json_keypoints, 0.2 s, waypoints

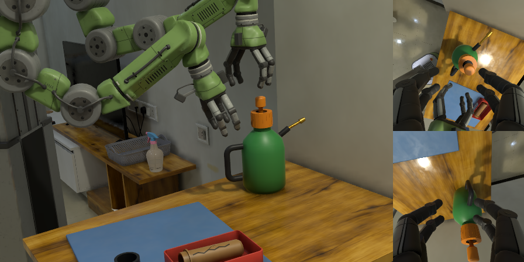R 507 -35 212, 30 16 -94, -45 90 1, 59, tips 18 -38 146, 18 38 147, -18 37 147, -18 -38 147. L 570 57 308, 0 0 -100, 86 -52 0, 75, tips 19 46 146, 18 -45 147, -18 -46 147, -18 46 147. Base. Camera 692 -1362 580, -19 94 -27, 98 17 -8
{"right": {"points": [471.2, -54.6, 324.8, 525.1, -70.8, 211.6, 489.8, 0.2, 212.4], "thumb": [18.3, -37.6, 146.4], "index": [18.4, 37.7, 147.0], "middle": [-18.4, 37.4, 146.5], "ring": [-18.4, -37.7, 146.7]}, "left": {"points": [569.6, 57.3, 427.9, 610.6, 32.9, 308.1, 529.4, 81.7, 307.8], "thumb": [18.7, 45.7, 146.4], "index": [18.4, -44.9, 146.7], "middle": [-18.4, -45.5, 146.7], "ring": [-18.4, 45.8, 146.7]}, "base": [0.0, 0.0, 0.000]}

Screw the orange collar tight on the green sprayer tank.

{"right": {"points": [474.8, -63.2, 329.9, 528.4, -79.9, 216.7, 493.2, -8.9, 217.3], "thumb": [18.0, -37.4, 146.5], "index": [18.4, 37.9, 146.6], "middle": [-18.4, 37.7, 146.4], "ring": [-18.4, -38.0, 146.7]}, "left": {"points": [559.3, 60.7, 431.4, 599.9, 36.2, 311.3, 518.4, 85.3, 311.5], "thumb": [18.7, 46.2, 146.4], "index": [18.4, -45.2, 146.8], "middle": [-18.4, -45.8, 146.7], "ring": [-18.4, 46.0, 146.8]}, "base": [-0.1, 0.2, 0.000]}
